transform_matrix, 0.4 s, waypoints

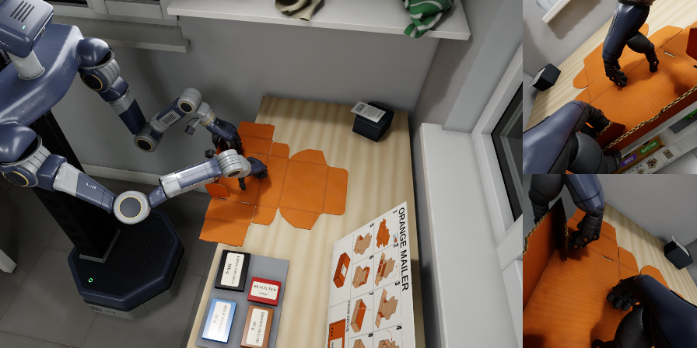R 617 80 817, 0 0 -100, 34 94 0, 57, tips 15 11 124, 21 86 125, 4 81 125, -12 86 122, -28 88 109. L 503 186 835, 0 0 -100, -100 -1 0, 24, tips 15 -32 123, 20 -68 125, 4 -73 125, -12 -70 122, -28 -72 110. Base. Camera 854 -753 1872, -15 63 -76, 98 21 -1
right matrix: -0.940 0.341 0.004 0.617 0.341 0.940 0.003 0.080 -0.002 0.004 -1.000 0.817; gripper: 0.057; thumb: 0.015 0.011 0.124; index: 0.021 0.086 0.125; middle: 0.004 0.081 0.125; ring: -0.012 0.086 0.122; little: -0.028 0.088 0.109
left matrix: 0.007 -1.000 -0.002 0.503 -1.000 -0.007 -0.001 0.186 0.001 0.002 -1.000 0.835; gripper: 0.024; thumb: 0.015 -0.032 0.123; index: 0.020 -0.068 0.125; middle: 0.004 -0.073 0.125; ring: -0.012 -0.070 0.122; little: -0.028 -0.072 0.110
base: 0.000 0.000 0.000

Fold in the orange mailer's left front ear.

right matrix: -0.940 0.341 -0.001 0.617 0.341 0.940 -0.002 0.078 0.000 -0.002 -1.000 0.800; gripper: 0.044; thumb: 0.015 0.013 0.124; index: 0.021 0.082 0.125; middle: 0.004 0.084 0.125; ring: -0.012 0.085 0.122
left matrix: 0.006 -1.000 -0.002 0.498 -1.000 -0.006 -0.003 0.179 0.003 0.002 -1.000 0.835; gripper: 0.000; thumb: 0.017 -0.049 0.117; index: 0.020 -0.054 0.121; middle: 0.004 -0.066 0.123; ring: -0.012 -0.066 0.122; little: -0.028 -0.068 0.110
